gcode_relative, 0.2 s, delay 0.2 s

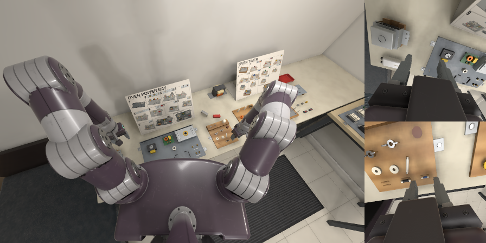R 384 -368 48, 0 -1 -100, 35 -94 0, 38. L 310 330 208, 1 0 -100, 47 -88 0, 59. Base. Camera 32 -1 905, 48 0 -87, -1 -100 0

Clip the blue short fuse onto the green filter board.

T1 G91 G1 X-0.5 Y-0.1 Z-8.0
